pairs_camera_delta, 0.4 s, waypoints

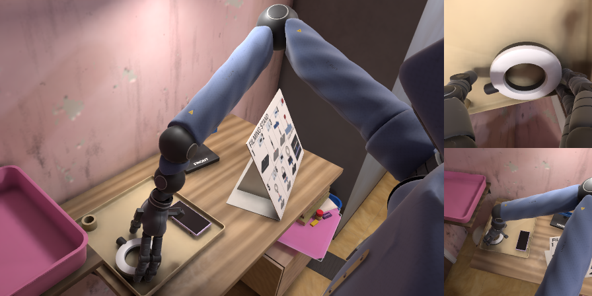R -233 287 979, -39 81 44, 34 57 -74, 145, tips 0 -85 177, 15 83 178, -15 84 178. Base. Camera 851, 8 -81 -58

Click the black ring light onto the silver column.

position x=-13 y=-22 z=+32 rotation rx=+0.0 ry=+0.0 rz=+0.1 grip=+1 thumb thumb_x=+0 thumb_y=+0 thumb_z=+0 index index_x=+0 index_y=+0 index_z=+0 middle middle_x=+0 middle_y=+0 middle_z=+0 | base forward=+0 left=+0 turn_left=+0.0
